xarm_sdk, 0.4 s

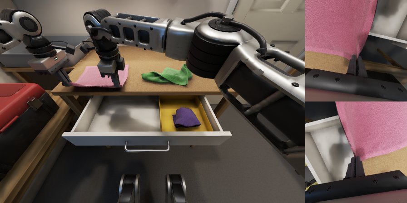R 477 155 157, 9 7 -99, 100 -1 9, 3. L 481 370 156, 0 0 -100, -100 1 0, 4. Base. Head 0 47. Camera 119 0 424, 68 0 -73, 0 -100 0
right.set_servo_cartesian([476.5, 154.6, 156.8, 175.0, -3.9, 89.8])
right.set_gripper_position(20)
left.set_servo_cartesian([481.1, 370.1, 155.7, -179.7, 0.0, -90.5])
left.set_gripper_position(33)
base.move(0.0, 0.0, 0.0)
head.move(0.0, 47.0)

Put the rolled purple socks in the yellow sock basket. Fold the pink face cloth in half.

right.set_servo_cartesian([416.0, 133.9, 173.9, 179.1, -0.3, 90.5])
right.set_gripper_position(0)
left.set_servo_cartesian([415.5, 349.8, 172.7, -180.3, 0.0, -89.8])
left.set_gripper_position(2)
base.move(0.2, 0.0, 0.0)
